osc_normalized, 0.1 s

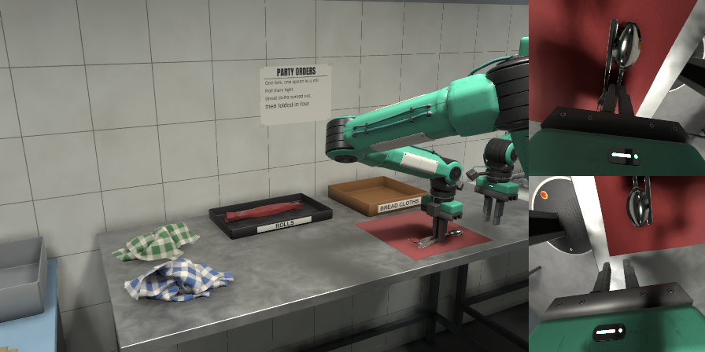R 370 -162 62, 0 5 -100, 100 -7 -1, 23. L 429 -9 17, 0 -1 -100, -100 0 0, 7. Base. Camera -411 1031 567, 85 -46 -27, -48 -88 -3

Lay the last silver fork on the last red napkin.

[0.000, 0.000, 0.000, 0.000, 0.000, 0.000, 0.57, 0.000, 0.000, 0.000, 0.000, 0.000, 0.000, 0.79, 0.000, 0.000, 0.000]
